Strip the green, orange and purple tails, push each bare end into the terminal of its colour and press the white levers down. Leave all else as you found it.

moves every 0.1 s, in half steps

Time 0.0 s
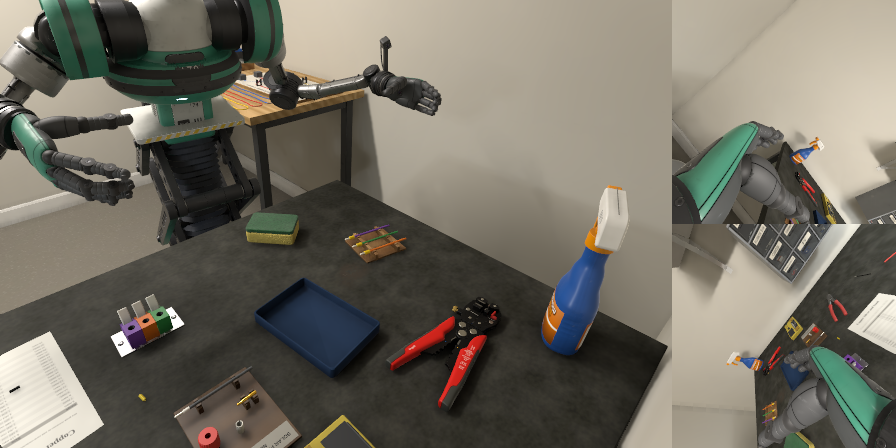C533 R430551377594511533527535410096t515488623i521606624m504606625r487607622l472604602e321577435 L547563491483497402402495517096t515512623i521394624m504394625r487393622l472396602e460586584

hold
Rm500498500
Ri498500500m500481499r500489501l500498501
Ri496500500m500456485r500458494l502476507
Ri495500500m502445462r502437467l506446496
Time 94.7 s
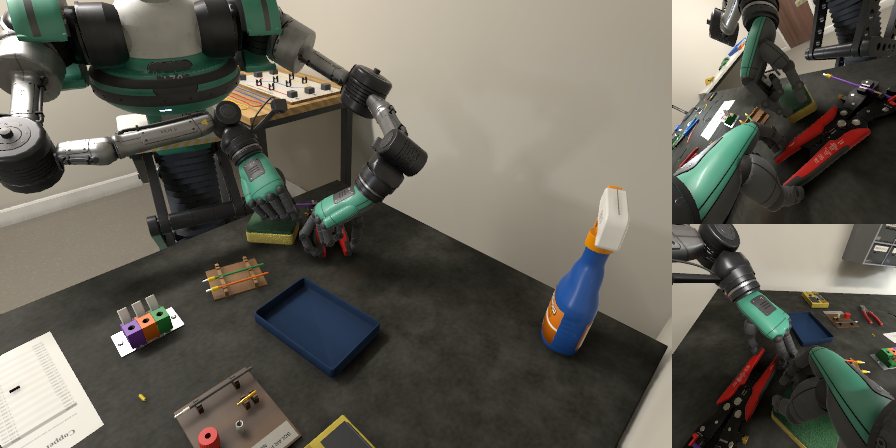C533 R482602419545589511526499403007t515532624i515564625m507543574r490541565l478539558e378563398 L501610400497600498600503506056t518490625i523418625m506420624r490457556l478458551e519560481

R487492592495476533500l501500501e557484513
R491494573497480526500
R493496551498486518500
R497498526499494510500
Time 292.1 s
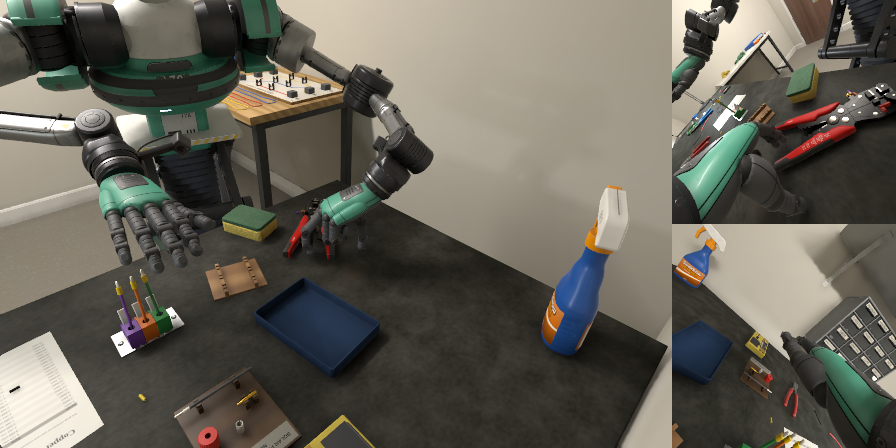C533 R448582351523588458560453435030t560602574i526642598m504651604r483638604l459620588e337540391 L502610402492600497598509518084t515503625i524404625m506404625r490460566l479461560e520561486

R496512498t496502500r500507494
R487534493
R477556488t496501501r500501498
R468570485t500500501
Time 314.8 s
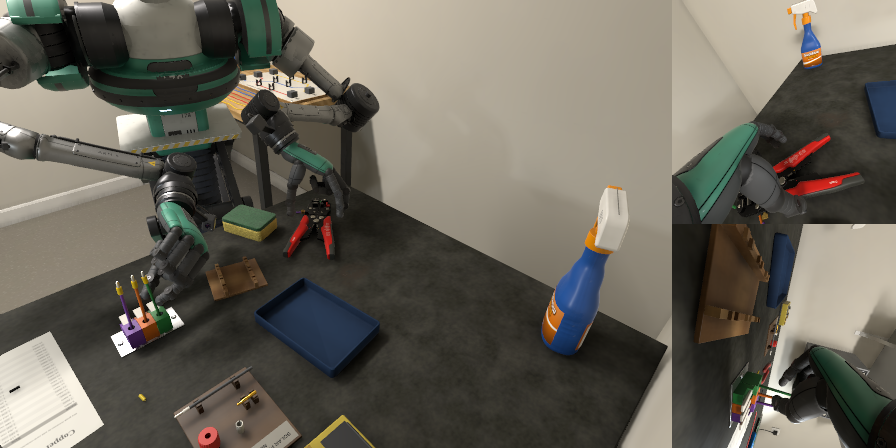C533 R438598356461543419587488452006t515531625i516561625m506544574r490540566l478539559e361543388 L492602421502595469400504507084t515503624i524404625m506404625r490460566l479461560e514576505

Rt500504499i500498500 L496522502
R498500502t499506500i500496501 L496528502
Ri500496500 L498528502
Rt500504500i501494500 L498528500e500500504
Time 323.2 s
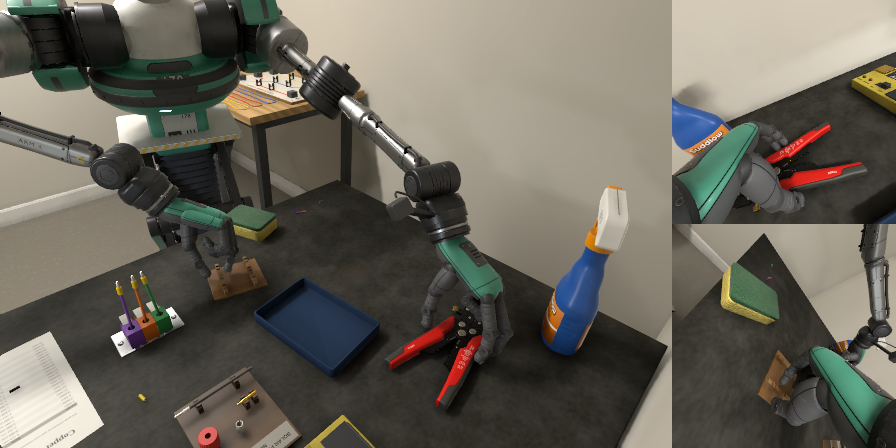C533 R451608383514594469591500542010t515529625i515564625m506544574r490540566l478539560e346530388 L544609347482595475428504569072t515497625i524409625m506410626r490458556l478458551e499551451

R500510500t500507500i500495500 L491442511i500494500r500502506l500501504e543524546
Ri500495500 L484442524l501502506
R498502500t500501500i501494500 L474450545r500500503
Rt500500499i501494500 L462462564r500500502l500500502
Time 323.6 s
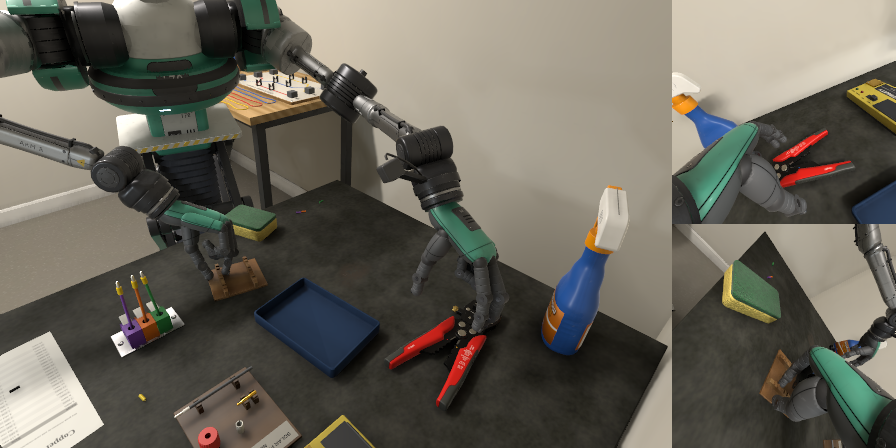C533 R451609383514594469591500542004t515532625i516560626m506544574r490540566l478539560e346530388 L540597353482595475428505569084t515503625i524403625m506404626r490460562l478460558e508556463

Ri501493499 L456468581r500500502l500500502
Ri501492499 L452464591r500500502
Rt500504499i501494498 L461466598500502500500r500500502e548508602
Rt501512497i502487495m500500498r500500498l501501498 L476468603500502498500r500500502e544494604
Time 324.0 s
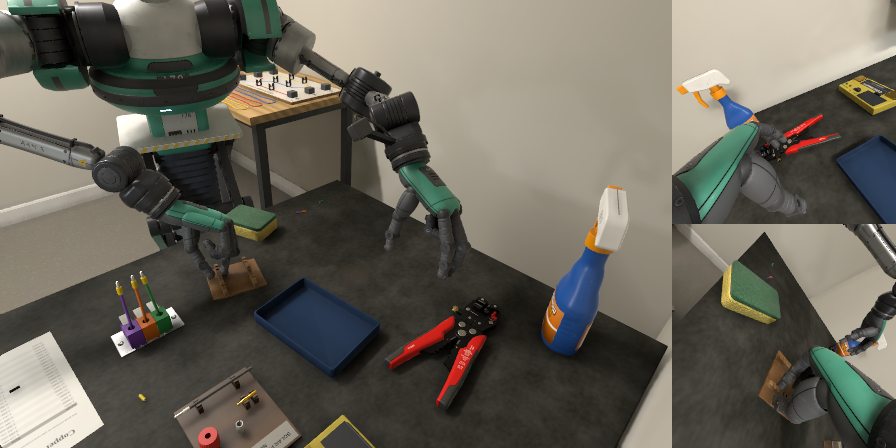C533 R451609384514594469591500542002t515533624i516556626m506544574r490540566l478539560e346530388 L533591370483595474428506569085t515503625i524403625m506404626r490460565l478460559e519562484

Rt502518494i504482492m500500497r500500497 L500474606501500494500e540484605
Rt502518494i504482492m500500497l501501497e502494500 L520478607501498492500e532474605
R498502502500500500500m500500497r500500497 L534486605501498492500e528464606
Ri502482492m500500497r500500497l501500498 L544486602499498492500
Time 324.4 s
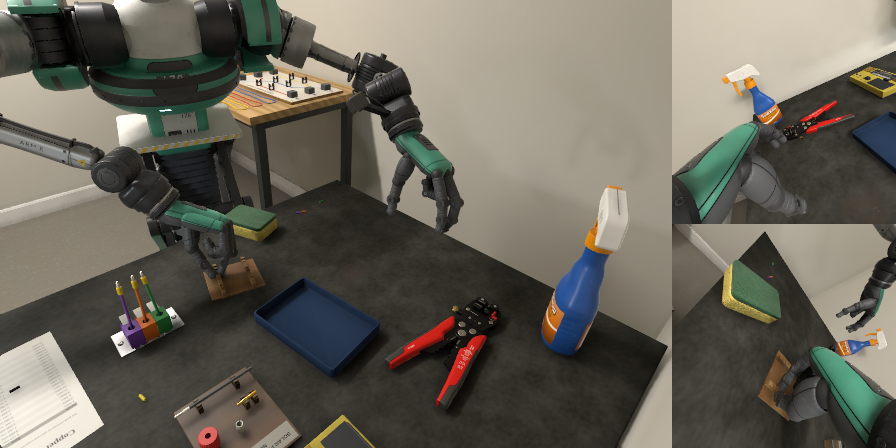C533 R451610383515594469591500542000t515537623i516553625m506544570r490541562l479540557e346530388 L537587394490596474427511568085t515503625i524403625m506404626r490460566l478460559e526557506

Rm500500497r500500497l500500498 L550490600499498490500
Rm500500497r500500497l500500498 L552488600499498490500
L550488600501498490500
Rm500500497r500501497l500501498 L548488600501498490500
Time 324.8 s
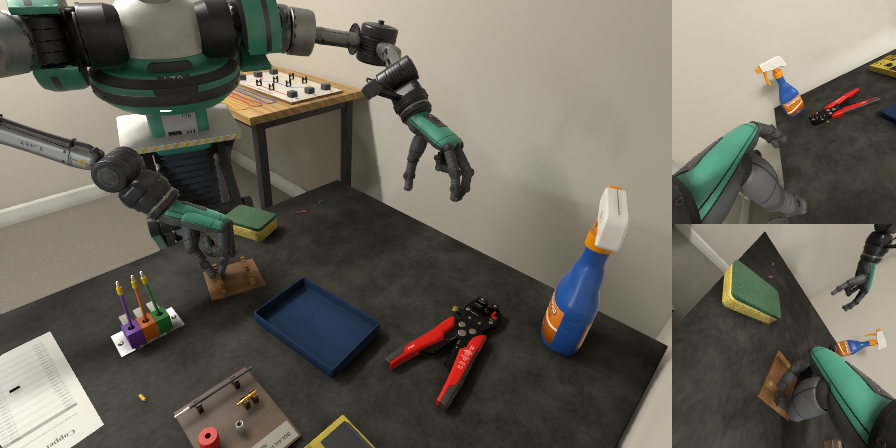C533 R451610383515594469591500542000t515537623i517553625m506544567r490540559l479540554e346530388 L547584414498596473427517566085t515503625i524403625m506404626r490460566l478460559e528542527

L548488600499496488500
Rm500500497r500501498l500501498 L548488600499496488500
L548488598499496490500e459382554
Rm500501498r500501498l500501498 L547488594499498490500
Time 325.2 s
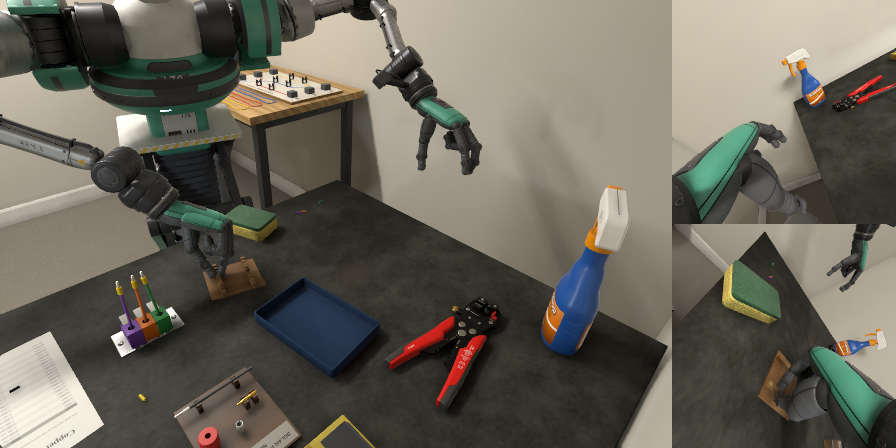C533 R451610383515594469591500542000t515538623i517553625m506544564r490542557l478541552e346530388 L557582434506596472427524564085t515503625i524403625m506404626r490460566l478460559e522515541

L538490577499498492500
L527494556501498494500
L515496531
hold
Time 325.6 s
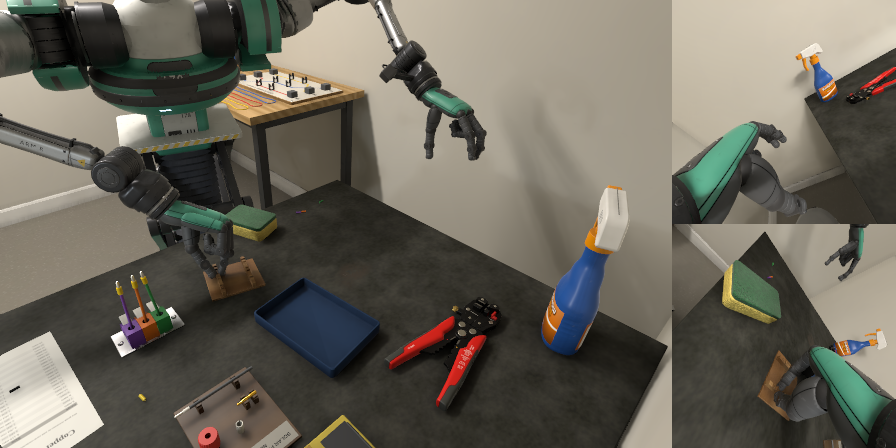C533 R451610383514594469591500542000t515537623i517553625m506545563r490542556l478542551e346530388 L562581444510595472428527564085t515503625i524403625m506404626r490460566l478460559e516506546

hold
hold
R517502510
R538502520t504517493i503483492r500501500
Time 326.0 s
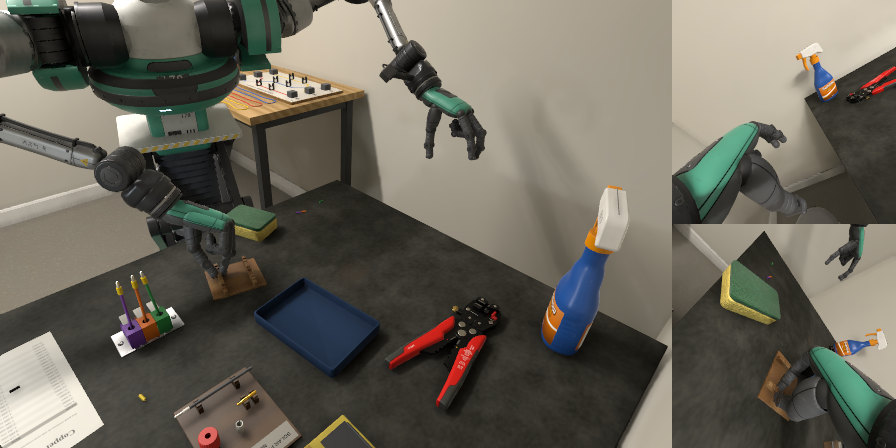C533 R453610384514594469591500542000t515537624i517552625m506545563r490542556l478542551e347530388 L562581444510595472427526564085t515503625i524403625m506404626r490460566l478460559e515505546

R553502529500498500500
R557502531 L502502500
R559502530500498500500e560502498
R559502530500496500500i503485493
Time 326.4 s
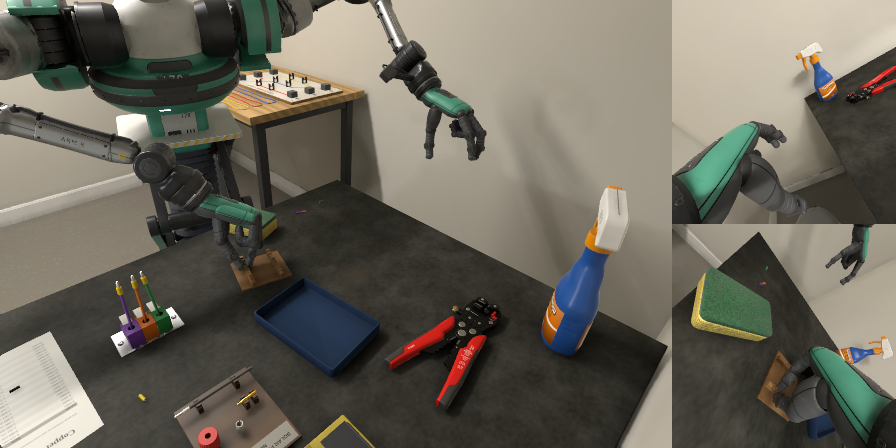C533 R464610390514594469590500543000t515536624i517551624m506545563r490543556l478542551e357531387 L562581444510595472427526564085t515503625i524403625m506404626r490460566l478460559e516506546

R559500530
R559502528
R561502528500498498500
R561502526
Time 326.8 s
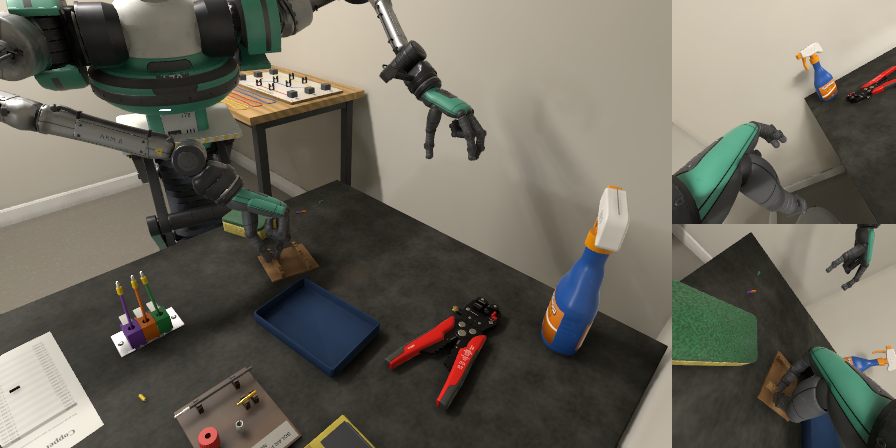C533 R475610396515594469590500544000t515536624i517551624m506545563r490543556l478542551e369532388 L562581444510595472427526564085t515503625i524403625m506404626r490460566l478460559e516506546

R563502524500498500500
R563502524500498500500e562504514
R562502522
R562502520500498498500
